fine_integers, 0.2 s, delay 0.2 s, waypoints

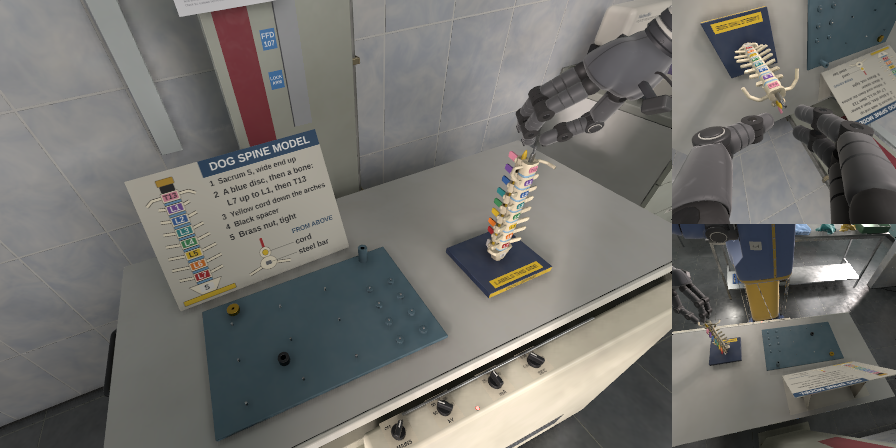R 595 -346 320, 49 25 -83, 26 87 42, 26, tips 0 -25 177, 15 23 178, -15 23 178. Base. Camera 264 183 616, 69 -27 -67, -44 -89 -9
59490,-34569,31977,5002,25889,4880,2567,0,-2497,17665,1517,2308,17768,-1517,2331,17821,0,0,0

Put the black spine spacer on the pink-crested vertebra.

57923,-34356,36477,5028,25931,4963,2592,0,-2563,17623,1517,2321,17763,-1517,2368,17832,2,6,0
